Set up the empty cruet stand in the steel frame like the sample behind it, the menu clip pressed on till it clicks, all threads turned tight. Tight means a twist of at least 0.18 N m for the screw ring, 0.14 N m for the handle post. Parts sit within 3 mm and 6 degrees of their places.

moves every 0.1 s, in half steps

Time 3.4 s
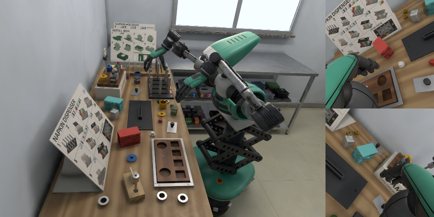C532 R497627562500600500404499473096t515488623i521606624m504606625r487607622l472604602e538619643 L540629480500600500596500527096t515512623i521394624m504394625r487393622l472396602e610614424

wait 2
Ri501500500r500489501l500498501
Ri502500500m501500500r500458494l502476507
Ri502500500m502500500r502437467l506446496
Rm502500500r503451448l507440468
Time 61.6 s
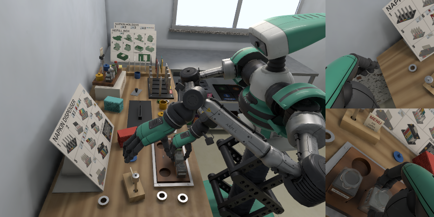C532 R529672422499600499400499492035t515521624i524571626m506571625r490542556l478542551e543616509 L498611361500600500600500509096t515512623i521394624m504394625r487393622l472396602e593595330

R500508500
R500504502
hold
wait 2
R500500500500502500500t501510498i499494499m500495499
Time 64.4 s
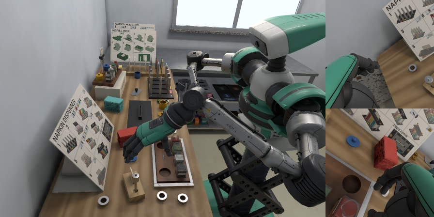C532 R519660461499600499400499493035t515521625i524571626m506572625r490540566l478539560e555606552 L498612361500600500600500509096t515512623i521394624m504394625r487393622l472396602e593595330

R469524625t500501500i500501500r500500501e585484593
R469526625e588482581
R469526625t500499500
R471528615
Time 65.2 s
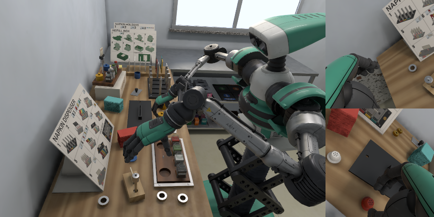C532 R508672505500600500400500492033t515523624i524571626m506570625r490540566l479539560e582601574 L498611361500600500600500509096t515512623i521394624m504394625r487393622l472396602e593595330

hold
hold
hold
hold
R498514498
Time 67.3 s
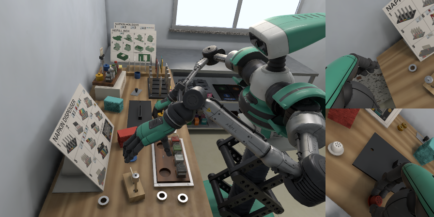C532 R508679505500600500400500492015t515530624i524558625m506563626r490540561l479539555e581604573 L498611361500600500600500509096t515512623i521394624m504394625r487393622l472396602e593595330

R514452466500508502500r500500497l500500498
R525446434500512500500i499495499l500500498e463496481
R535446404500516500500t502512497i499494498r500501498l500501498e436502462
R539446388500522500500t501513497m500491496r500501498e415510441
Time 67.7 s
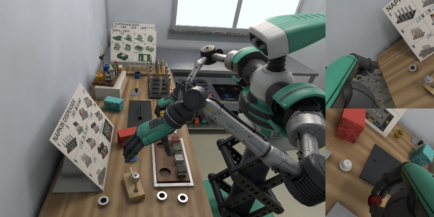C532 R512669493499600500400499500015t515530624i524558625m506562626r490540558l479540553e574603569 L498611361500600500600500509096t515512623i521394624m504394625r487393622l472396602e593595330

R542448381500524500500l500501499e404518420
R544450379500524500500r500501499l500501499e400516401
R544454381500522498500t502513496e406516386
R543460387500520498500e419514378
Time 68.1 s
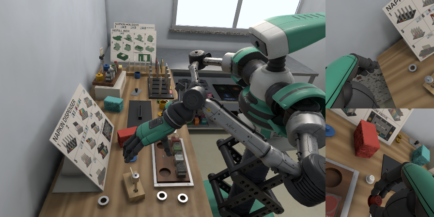C532 R521659469499600500401499517015t515530624i524558625m507562626r490541557l478541551e555606551 L498611361500600500600500509096t515512623i521394624m504394625r487393622l472396602e593595330

R536476406500516500500r499501499l500501499e441512393
R527494430502510500500
R515514462502506500500
R506526487
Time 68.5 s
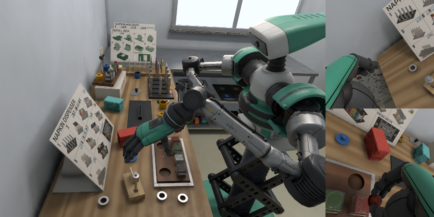C532 R526656454499600500403499525015t515530624i524558625m507562626r490542556l478542551e546609533 L498611361500600500600500509096t515512623i521394624m504394625r487393622l472396602e593595330

R502520500
hold
R500500500498500500500
hold
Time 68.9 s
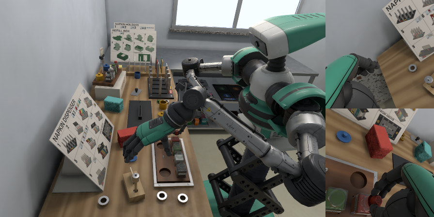C532 R527660454499600500403499525015t515530624i524558625m507562626r490542556l478542551e546611533 L498611361500600500600500509096t515512623i521394624m504394625r487393622l472396602e593595330

hold
hold
R498500500505500503500
R498502498509500505500
R498506498507500505500
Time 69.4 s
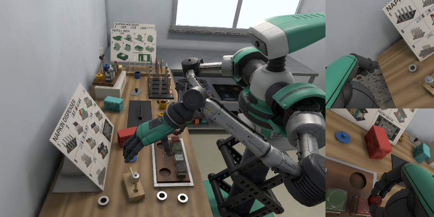C532 R526660454498600502403497525015t515530624i524558625m507562626r490542556l478542551e546611531 L498611361500600500600500509096t515512623i521394624m504394625r487393622l472396602e593595330

R500510498
R502514500
R502512500t503513496m499490495r500501500
R500512500
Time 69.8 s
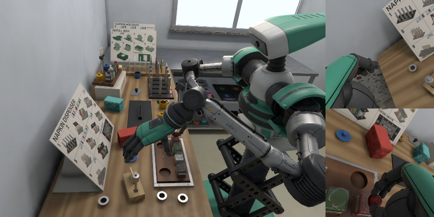C532 R526662454496600504403495525015t515530624i524558625m507562626r490542556l478542551e546612531 L498611361500600500600500509096t515512623i521394624m504394625r487393622l472396602e593595330

R500508500
hold
hold
Rt501510498i499496499m500492497
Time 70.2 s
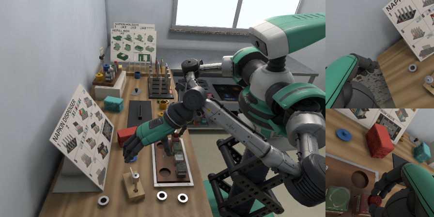C532 R526663453496600504403495525015t516530624i524558625m506562625r490543556l478542551e546612531 L498611361500600500600500509096t515512623i521394624m504394625r487393622l472396602e593595330

R500500500500502500500t500504499i499498500m500497499
Rt500499500i500501500m500501500
Rt500499500
Rt500498500i500502500m500502500
Rt500498500i500502500m500503500
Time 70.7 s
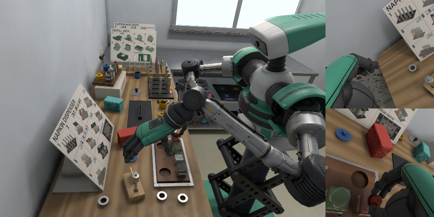C532 R526663453496600504404495526017t516529624i524559625m506563626r490543556l478542551e546612530 L498611361500600500600500509096t515512623i521394624m504394625r487393622l472396602e593595330

Rt500495500i500506500m500506500r500500501l500500501
Rt500498500i500504500m500501500r500499502l500498503
R500484500t500495500i500509500m500505500l500499503
R500464502500498500500t500497500r500498506l501498505
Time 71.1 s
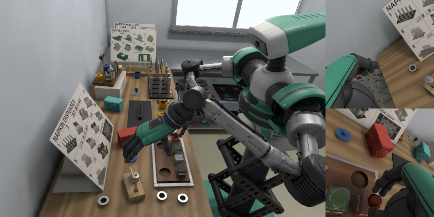C532 R526663453496600504404495526027t516525624i524566626m506567626r490542558l478541553e546612530 L498611361500600500600500509096t515512623i521394624m504394625r487393622l472396602e593595330

R495446505500494500500t499498500l500500503e496470513
R487442510500488498500l500500503e499462524
R463470527500478498500r500500502l500500502
R440510547497470496500r500500502
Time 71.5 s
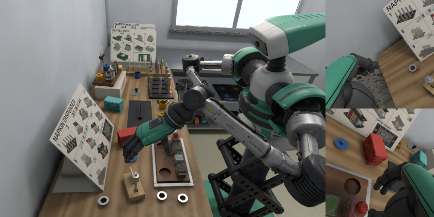C532 R523653456497600503402496518033t515522624i524570626m506571626r490540563l478540557e546606536 L498611361500600500600500509096t515512623i521394624m504394625r487393622l472396602e593595330

R420544563497462496500r500500502l501500501
R412560568497454496500r500500502l501500501
R414568568498454498500
R422566561496460499500l500499501
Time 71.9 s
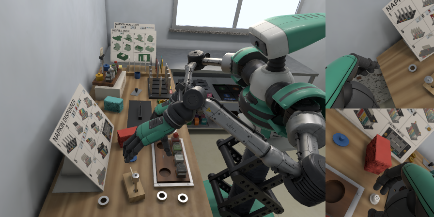C532 R506664469499600502401500488033t515522624i524571626m506571626r490540566l479540558e556606553 L498611361500600500600500509096t515512623i521394624m504394625r487393622l472396602e593595330

R443556544498472498500e524502529
R467544527498484500500e512502511
R487528510
hold
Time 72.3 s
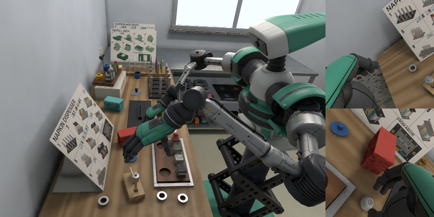C532 R498672475500600500403500475033t515522624i524571626m506571626r490540566l478539559e560607556 L498611361500600500600500509096t515512623i521394624m504394625r487393622l472396602e593595330

R502502500500500500500
hold
hold
R498512500
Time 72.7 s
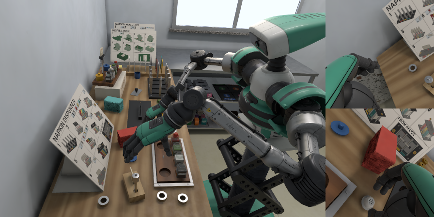C532 R498673475500600500403500475033t515522624i524571626m506571626r490540566l478539559e560607556 L498611361500600500600500509096t515512623i521394624m504394625r487393622l472396602e593595330

R498526498498500502500t500503500i499497500m500497500
R498532498t500505500i499494500m500494500
R500530500t500505500
R500518502t500504500i500494500m500494500
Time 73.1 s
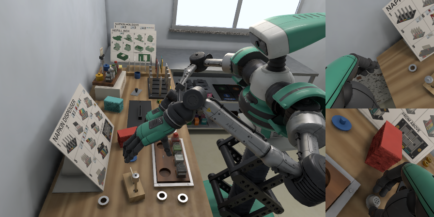C532 R497680475499600499403499475023t515527624i523565626m506565626r490540566l478539559e560609555 L498611361500600500600500509096t515512623i521394624m504394625r487393622l472396602e593595330

R502508500t500504500i500494500m500494500
Rt500504500i500494500m500494500
Rt500502500i500494500m500499500
Ri500499500m500498499
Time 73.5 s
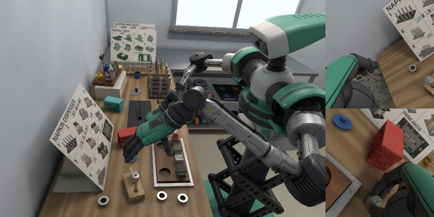C532 R497680474499600499403499475017t515529625i524560626m506562626r490540566l478539559e560610555 L498611361500600500600500509096t515512623i521394624m504394625r487393622l472396602e593595330

Rt501507498i500498499m500496498r500500499
Rt501511497i499496498m500494498r500500497l501500497
hold
Ri499495498m500493497r500500497
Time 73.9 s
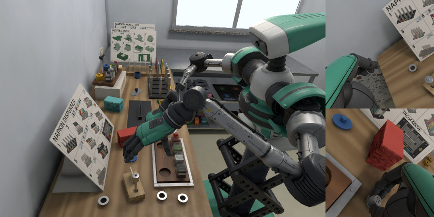C532 R497680474499600499403499475015t515530624i524559626m506562626r490540563l479539557e560610555 L498611361500600500600500509096t515512623i521394624m504394625r487393622l472396602e593595330

Rr500500497l501501498
R500498500m499492497l501501498
R500484500500498500500r500500497l500501498
R503466494
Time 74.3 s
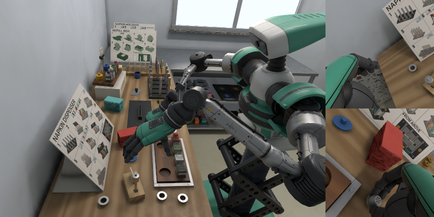C532 R497678474499600499403499474015t515530624i524559625m506561626r490540560l479540554e560610556 L498611361500600500600500509096t515512623i521394624m504394625r487393622l472396602e593595330

R518452471500494500500t501510498m500493497r500501497l500500498
R535448445500490500500e479484483
R549446419500486500500r500501498l500501498e469484468
R557448403502482498500t502511497i499495499
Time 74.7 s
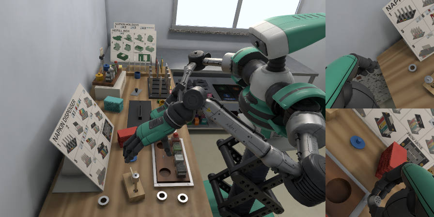C532 R504669464499600499405499468015t515530625i524559625m506561626r490541558l479541552e556607553 L498611361500600500600500509096t515512623i521394624m504394625r487393622l472396602e593595330

R561446397500480500500t502512497r500501499
R563450397500478500500t502513496i499494498m500492496l500501499
R562452395500478500500t501513496i499493498r499501499e458488429
R562456395500480500500m500491496r499501499e459484421
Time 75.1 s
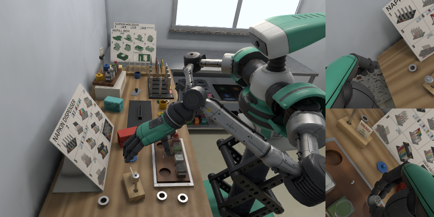C532 R518657440499600500412499452015t515530624i524559626m507561626r490542556l478542551e548605540 L498611361500600500600500509096t515512623i521394624m504394625r487393622l472396602e593595330

R561462399500482498500
R556472410500484498500
R543496432500488500500t502513496m499495498r500501500
R528520456498492500500
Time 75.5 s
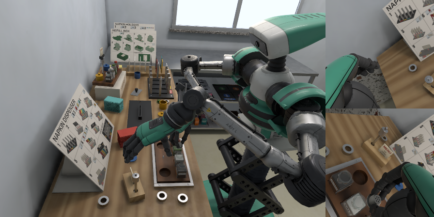C532 R528653424499600500417500444013t515531624i524559626m506559625r490543556l478542551e542604524 L498611361500600500600500509096t515512623i521394624m504394625r487393622l472396602e593595330

R513534478
R505532493498498500500
R500520500500498500500i498492497
hold
